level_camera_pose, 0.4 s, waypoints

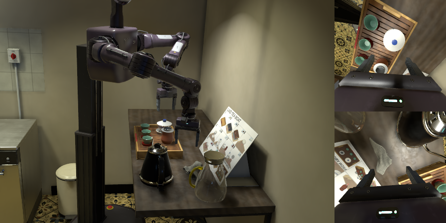R 130 633 1466, 1 100 0, -98 1 22, 90. L 24 573 1813, 0 100 0, 89 0 46, 90. Base. Camera 1640, 2 31 95, 100 -6 0
R532658616501600500402501522090 L506643703500600500589500546090 B500500500

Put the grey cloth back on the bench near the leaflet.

R523643619500600500402500522090 L506643704
